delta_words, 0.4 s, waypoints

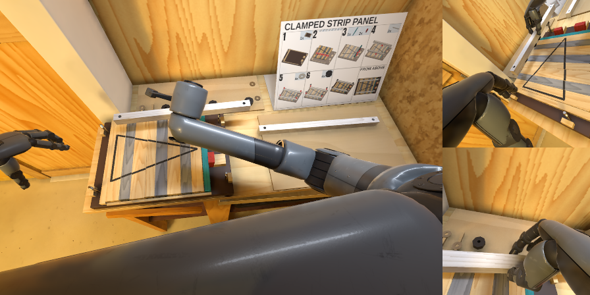R -121 554 415, -32 95 2, 26 7 96, 6, tips 14 31 123, 25 63 125, 6 44 64, -14 42 56. L -443 486 201, 0 100 1, -44 1 -90, 96, tips 17 13 122, 29 -106 123, 6 -107 125, -18 -107 121. Base. Head -12 63. Camera 678, 0 89 45, 100 0 0

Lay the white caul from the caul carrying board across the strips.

R left 78 up 3 near 7 tipnear 1 ccw 4 close 6t509529488i497470485r500500500 L left 1 down 1 B500500500 E499499
